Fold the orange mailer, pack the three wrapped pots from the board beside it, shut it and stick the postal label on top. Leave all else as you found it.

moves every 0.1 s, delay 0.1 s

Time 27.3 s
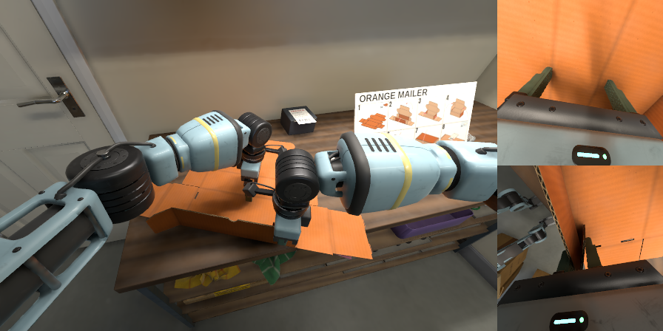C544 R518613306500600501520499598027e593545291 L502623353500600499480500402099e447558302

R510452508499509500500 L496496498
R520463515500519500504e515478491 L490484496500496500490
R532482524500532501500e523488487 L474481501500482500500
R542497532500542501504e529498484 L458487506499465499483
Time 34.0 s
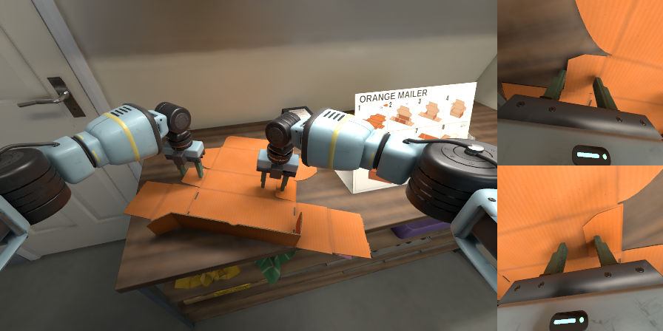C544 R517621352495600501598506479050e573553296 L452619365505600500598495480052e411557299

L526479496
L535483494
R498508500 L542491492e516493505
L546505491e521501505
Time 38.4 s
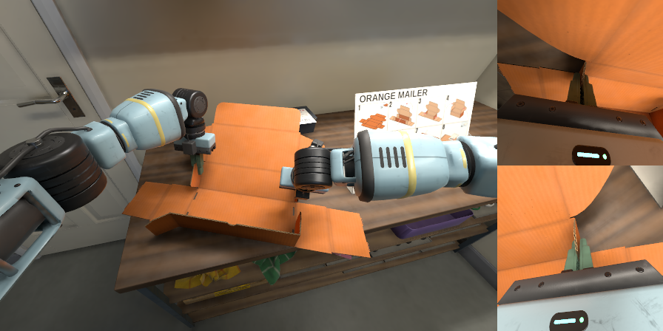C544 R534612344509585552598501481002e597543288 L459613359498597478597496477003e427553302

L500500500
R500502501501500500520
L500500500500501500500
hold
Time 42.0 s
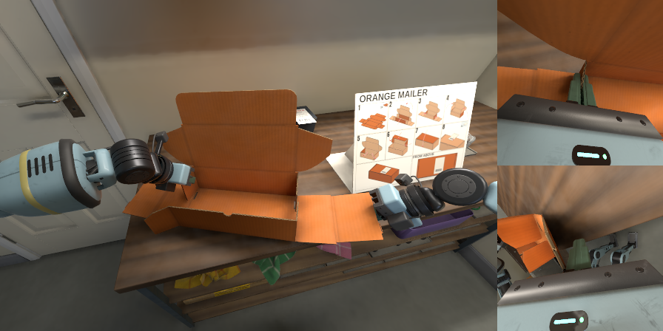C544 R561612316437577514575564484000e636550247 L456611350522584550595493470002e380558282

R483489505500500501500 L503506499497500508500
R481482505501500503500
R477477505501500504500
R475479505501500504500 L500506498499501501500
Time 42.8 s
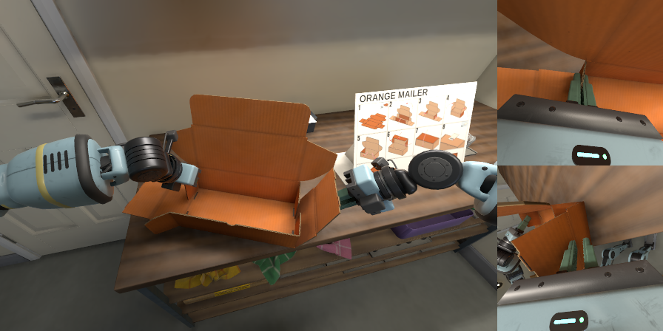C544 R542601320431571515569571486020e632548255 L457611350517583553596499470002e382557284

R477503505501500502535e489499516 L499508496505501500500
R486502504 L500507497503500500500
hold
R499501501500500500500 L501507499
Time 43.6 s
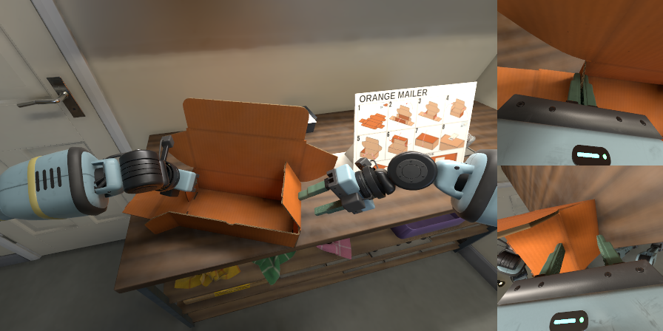C544 R534601321429569515568572486061e628548262 L456611349519579559596499471002e379559281

R477492498499499495500
R479499501498499488508
R483504503497500482500
R489507503496500478500
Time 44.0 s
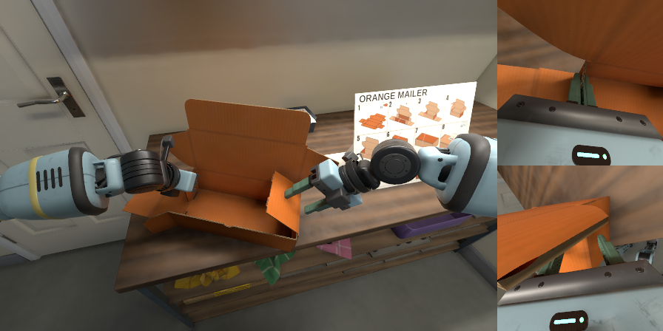C544 R525599321440579512577561485069e621542271 L457611349518579559596500470002e379559281

R494508503496500476500e465472529
R496510503498501476500
R499512505502501476500
R502516506505501477493
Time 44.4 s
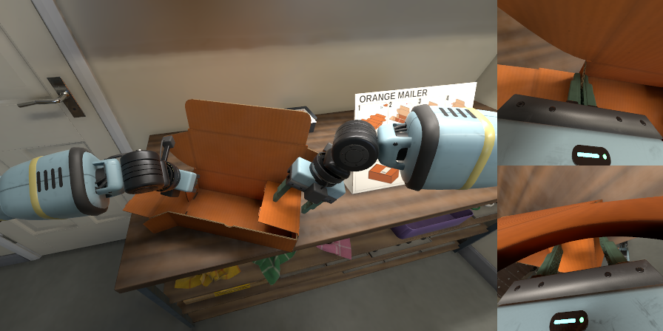C544 R523603322470595511593532483070e606532282 L457611349518579559595500470002e379559281

R505520508509502478500
R506522508512503480487
R507522507512503484500
R507522506511502489490e479500509
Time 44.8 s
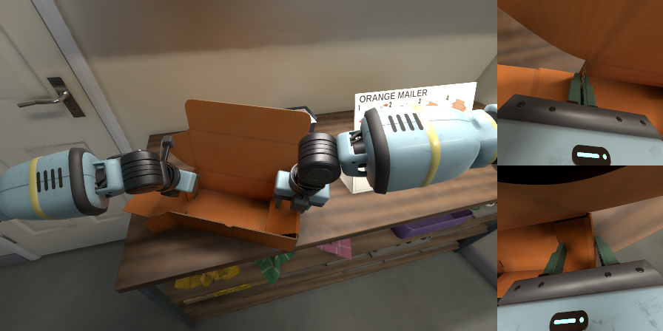C544 R525612325498597526598507481053e594529289 L457611349518578559595500470002e380559281

R509516504508501492500
R510508502505501495460
R510502501502501497460
R509501499501500499490
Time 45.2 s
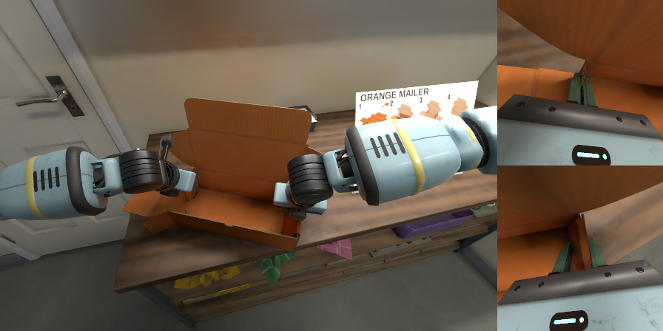C544 R528615325506594534598501480023e591528289 L457610348518579559595500470002e379559281

R505501499500500500490
R502502500500500500479
hold
hold
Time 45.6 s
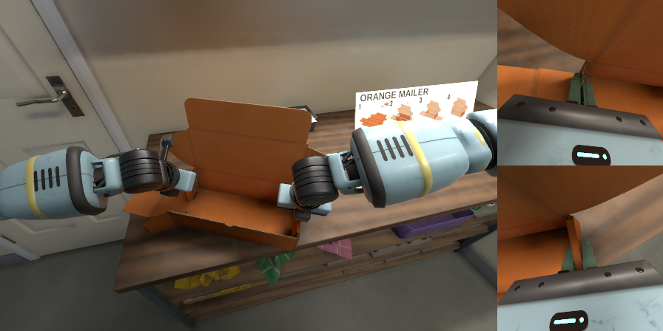C544 R530615325506594534598501479009e592528289 L457610349518579559595500470002e379559281

hold
hold
L500507499499500501518
hold
hold
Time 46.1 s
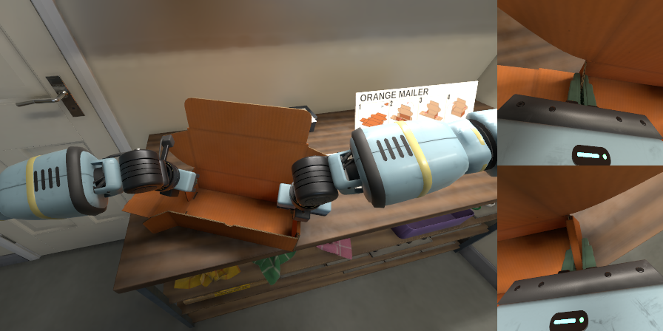C544 R530615325506594534598501479008e593528289 L457612348518579558595500470016e379559281

R500501500 L500500501
L499494497499499500500
L498483491498498500500
R501499504499498499500 L498468487496496501500e497481500
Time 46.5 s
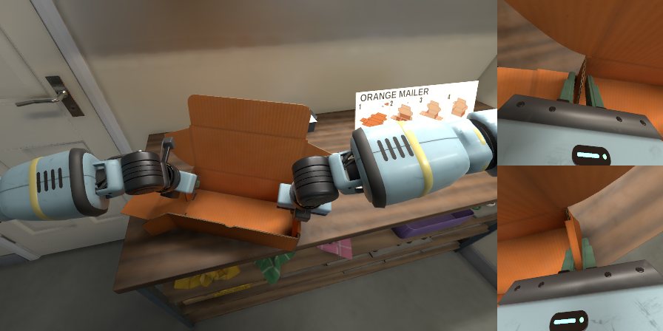C544 R530615325506594534598501479008e593528288 L456611347517580558596500471020e379559281

R504495512499497499500 L499454484494495502500e501472504
R505496515 L499458479493501505505
R504503510500499500500 L496481471491513509500
R501506505 L493495467491523512505
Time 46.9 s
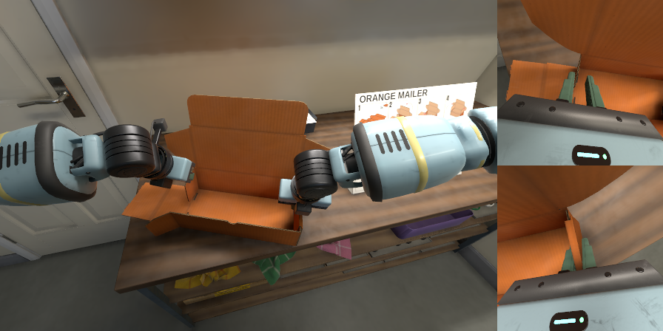C544 R531615329506594533598500482008e593528289 L456596341513584553596502473025e378551282

R500505502500500497500 L491498464491528513500
R500503500 L490497463491529512505
L490496463491529512500
L490497464491529513505
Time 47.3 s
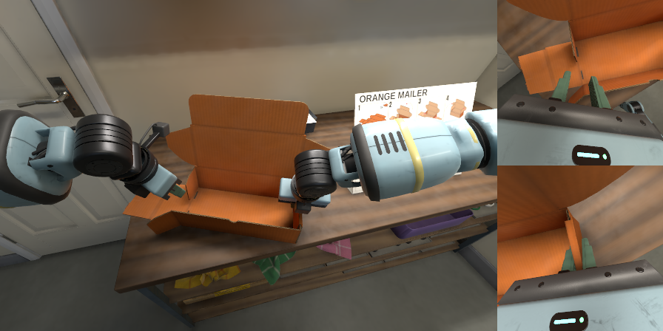C544 R531616331505594534599501483008e593529289 L452594326514592537578513439035e374546278

L490496464491530513500e494490494
L490499465491529512506e495491495
L490504467491529511500e497494496
L491517473491529510507
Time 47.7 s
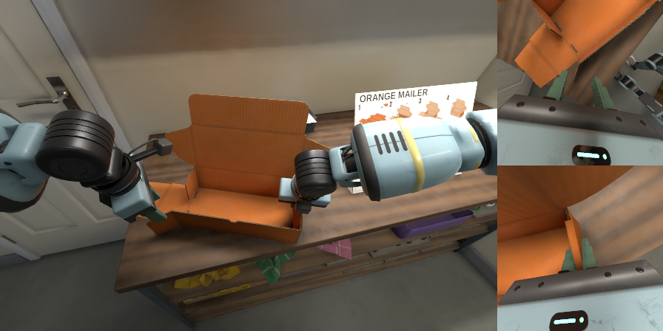C544 R531616330505594534599501483008e593529289 L447593308507598518537514408046e371542274

L492534481491529507500
L493548487491529505507
L494553492492527504500
L497546498494520503500
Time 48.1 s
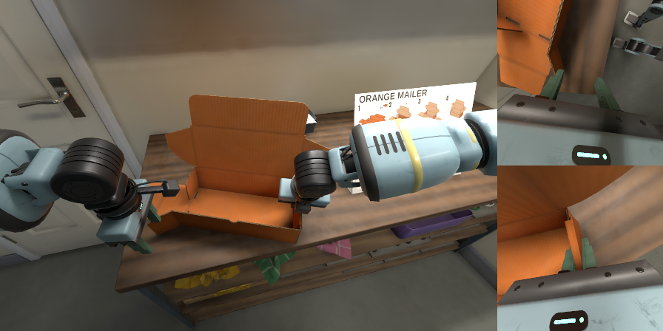C544 R531616331505594534599501483008e593529289 L444609301501600504494504400060e371550275

L500532505497510501500e506511506
L501518508e504504505
hold
L500501502
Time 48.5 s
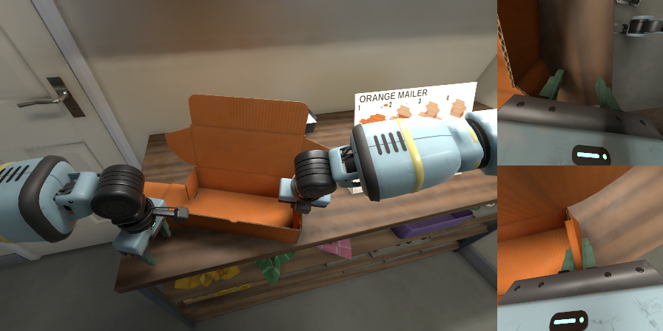C544 R531616330505594534599501483008e593529289 L444620302500600499480499402060e373552276

hold
hold
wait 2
L500499501
hold
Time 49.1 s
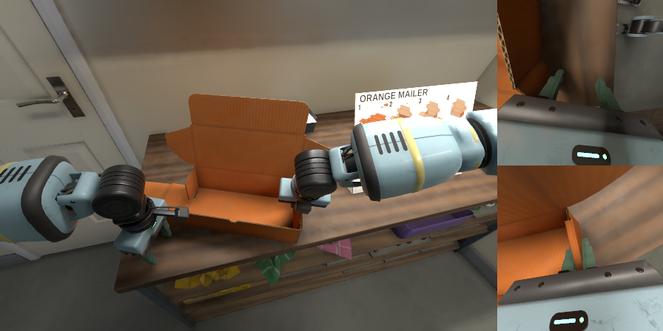C544 R531616330505594534599501483008e593529289 L444620302500600500481500402060e373552276

hold
hold
L492500503500499500500
L485499506500498500500
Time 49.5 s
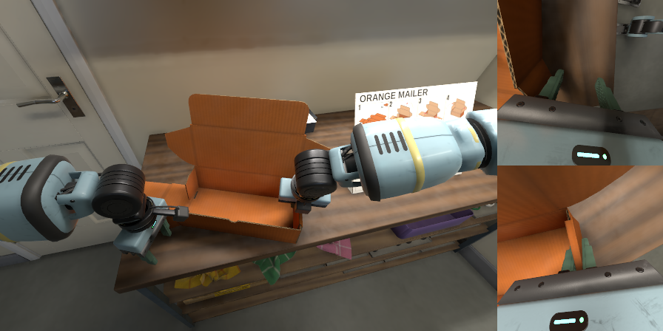C544 R531616330505594534599501483008e593529289 L444620303500600500481500402060e373552276

L486499512500498500500
L493500520
R501503500 L500501528
L506501532
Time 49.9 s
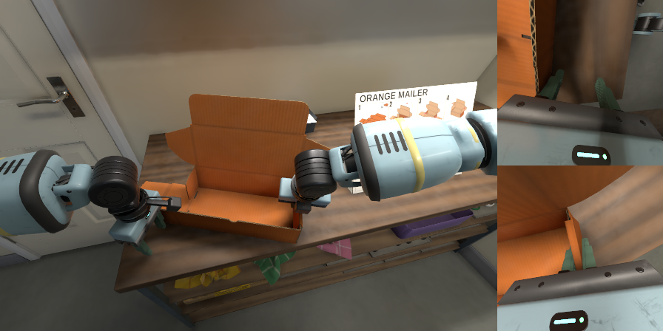C544 R531616330505594534598501483008e593529289 L439620309500600500483500401060e371552275

L515500530
L524500524
R501503499499499497500 L530500516e525499522
L531500508501500500496
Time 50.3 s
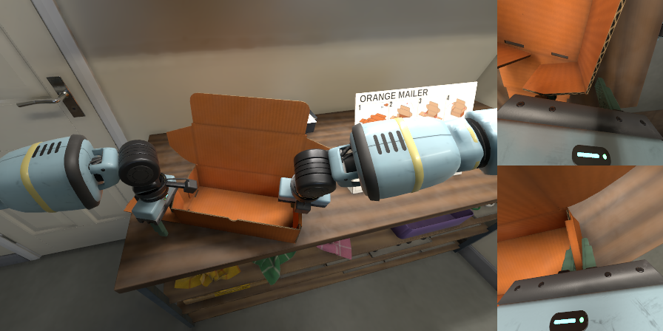C544 R531616330506594534598500482008e592529289 L448620321500600499483499401060e382553285

L530500504
L528500500500500500480
L522500496
R501503499 L516500491500500500460
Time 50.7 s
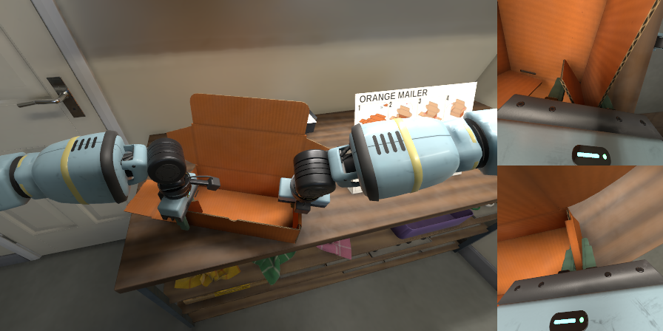C544 R531616331506594534598500482008e592529289 L459620321500600500483500401037e389554290

L511500489500500500463
L508500491
L505501493
L504500497498501500512
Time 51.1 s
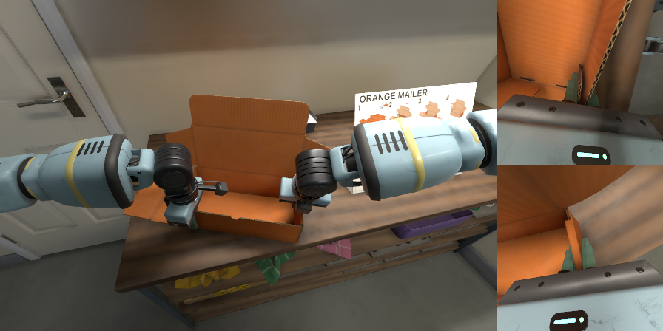C544 R532616331505594534599500484009e593529289 L462620318500600502484502401009e391554291

L503496501
L501491504498500500514
L500483505
L500474504499500500505e500484502
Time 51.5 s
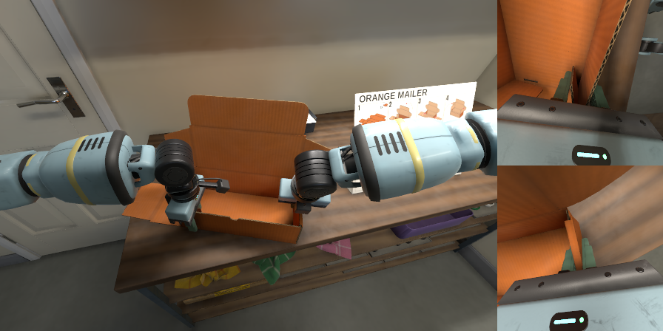C544 R531616330505594535599501483008e593529289 L463616319500600500483500401032e392553292

L500460502e501477502
L499448501500499500500e499474500
L492450504498493499500e493477496
L484461507496485497494
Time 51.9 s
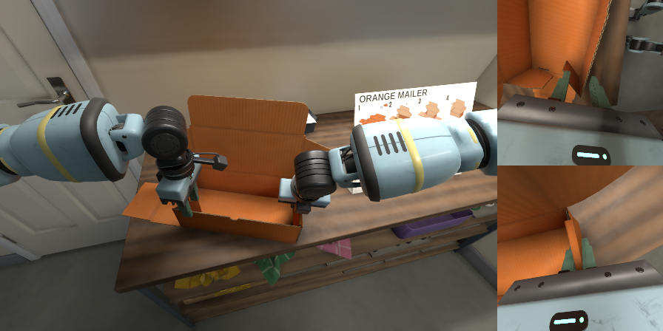C544 R531616330505594535599501483008e593529289 L462597320501600499487499401037e391542291

L475478512494477496500
L469491515492471495488
L465497517491467494500
L465498517492467494494
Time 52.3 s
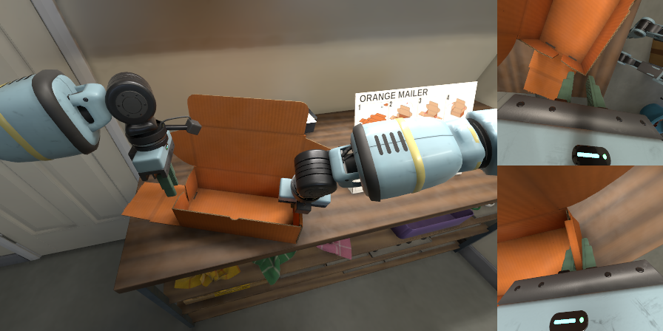C544 R531616330505594535599501483008e593529289 L450590325510599491527488404024e383542286

L466497517492467494500e482500484
L466497517492467494493
L466497517492468494500
L465498518491467494496
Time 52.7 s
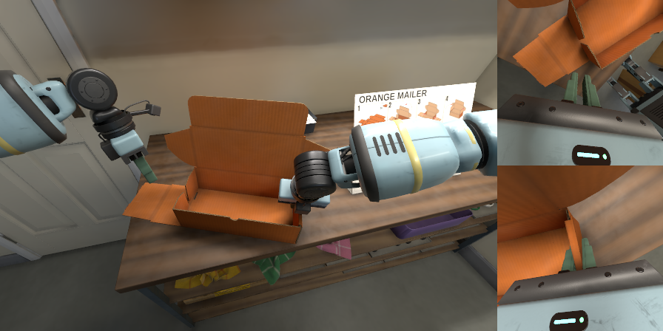C544 R531617331505594535599501483008e593529289 L435589333525596487566473430011e376543280

L465496519492467494500
L465498519492468494495
R502503500499501501500 L463505518492472492500e491503490
R503503500500501505500 L459514518492476489500
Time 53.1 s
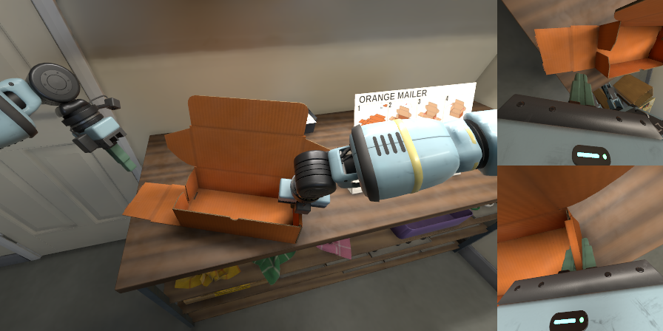C544 R531616331505594535599501483008e593529289 L420589341540591490586459471000e371545275

R504503499500501509500 L459525516493485485500
R504503499501500510500 L463532514496494484500
R504503499500500510500 L472529509498499487500
R503502500500501509500 L481520505499500491500
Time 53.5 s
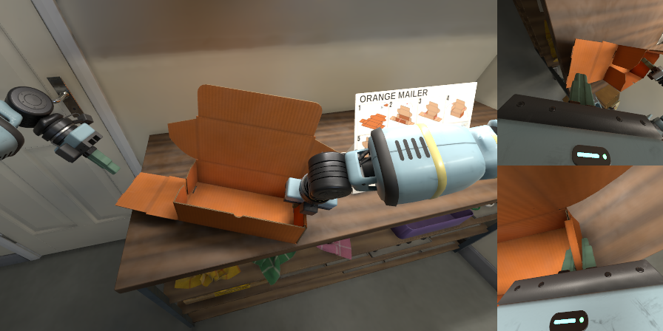C544 R532616330492593537598515484008e602531285 L405600346560579490578439487000e373552276

R502502500500501505500 L491510503500500495500
hold
hold
hold
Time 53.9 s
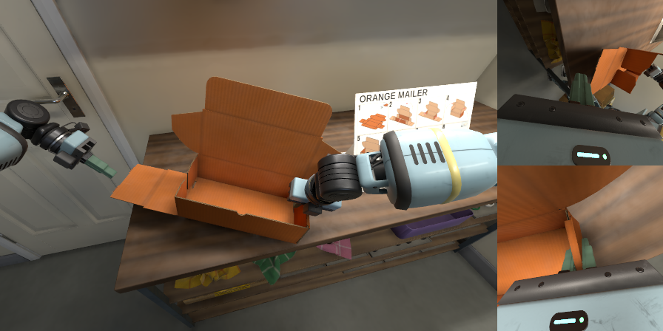C544 R533616330489592538597519483008e604533284 L402602347564576489575435487000e374554277

L510509499
L520518497
L525525495
L525526496e500508499
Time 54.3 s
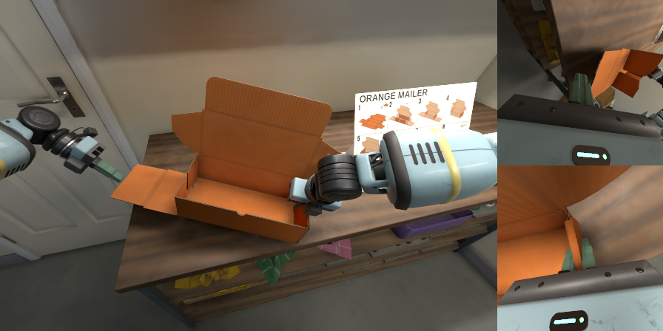C544 R533616330488592538597519484008e604533284 L409608346563577490576436487000e373557276

R501502500499500499500 L526525496e501507500
R500502500498500497500 L527519496
R499502500498501492500 L525505495
R498502500497501488500e475492512 L523491496
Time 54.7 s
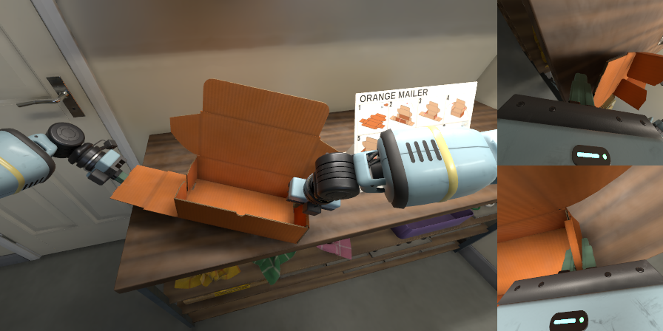C544 R533616330492593537597515484008e603532284 L419616344563577489576436487000e374559276

R498501500497500489500 L523482497500500499500
R498501500498500492500 L526480497499500498500
R499501500499500495500 L526477497499500497500
L525476496499500497510
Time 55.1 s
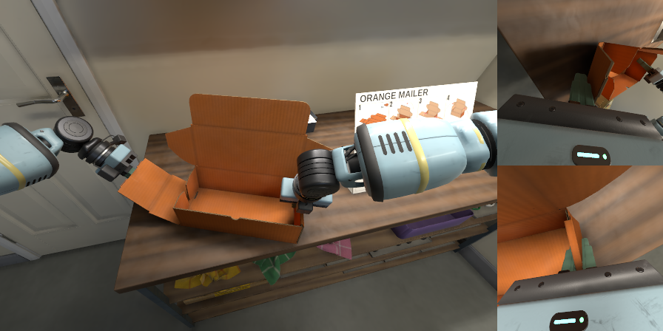C544 R532616330505594534598501483008e594529288 L429609342565576489574434488000e373557275

L524480496500500496507e500493501
L525487496499500496522
L527493496499500496500
L529498496500500497540
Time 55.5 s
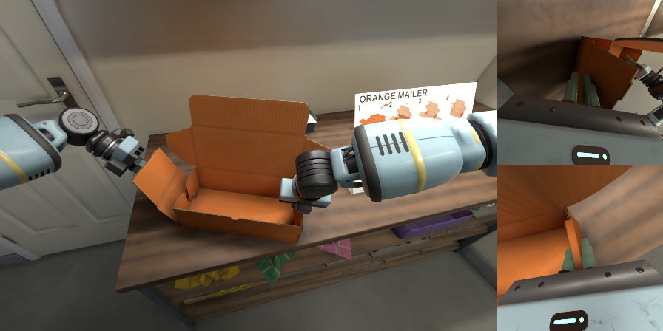C544 R532616330505594535599501483008e593529289 L441601340569571488570430488025e374556277

L526502496500500498537
L522503496499500498500
L513503498
L505501499500500499500
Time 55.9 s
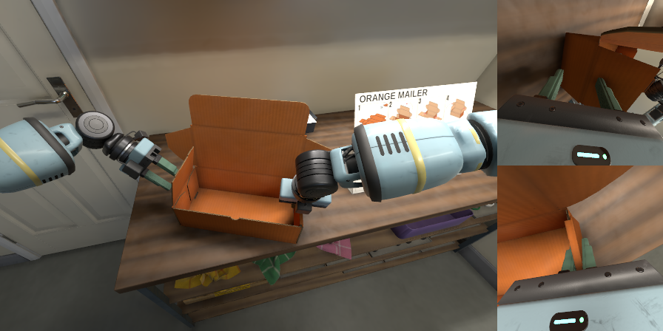C544 R532616330505594535599501483008e593529289 L450602339571570488569428489062e376557278

L501500500
hold
L502499500
L509495497
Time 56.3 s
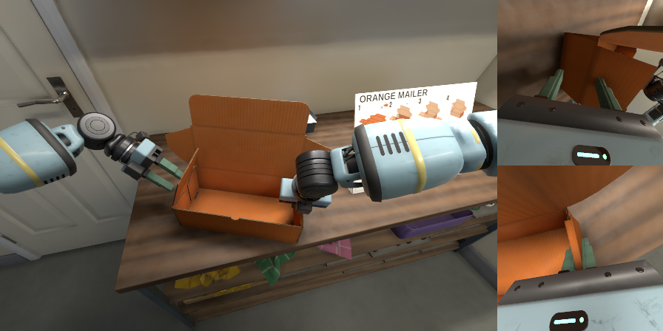C544 R532616330505594535599501483008e594529289 L450602339571569488568428489062e376558278

L518491493500501500500
L522493493501501505500e505490507
L521499494502501511508
L516503496503501518500
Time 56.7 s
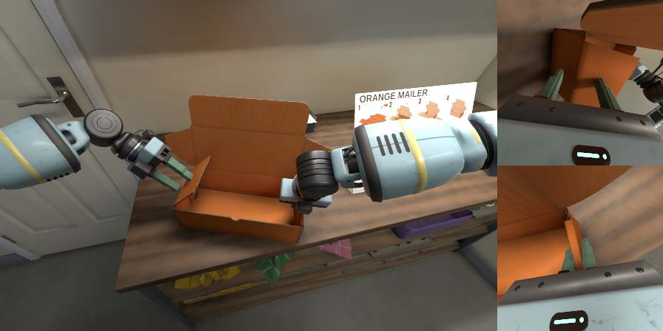C544 R532616330505594535599501483008e594529288 L456600337567573488572432488064e377556279

R500501500 L511507497504501522500
L507509499505500524500
L504511501506500523500
L502513503510499521500
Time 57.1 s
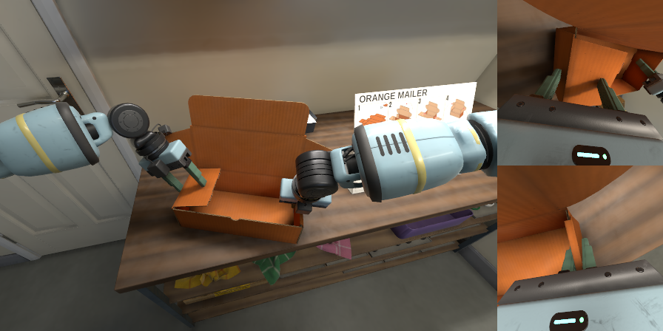C544 R532616330505594535599501483008e593529289 L461602335542591493589458484069e382549285

L501516505514499519494e513486510
L499519507516498517500
L497522509518497514484
L496523509516498510500
